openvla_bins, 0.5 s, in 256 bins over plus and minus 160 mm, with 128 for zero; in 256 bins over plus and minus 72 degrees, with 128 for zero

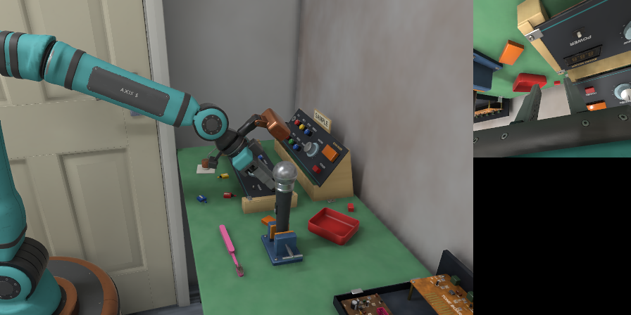R 88 57 962, 69 65 32, 0 -44 90, 38. Camera 571, -1 -90 -44

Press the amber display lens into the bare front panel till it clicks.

131 149 107 129 159 145 88
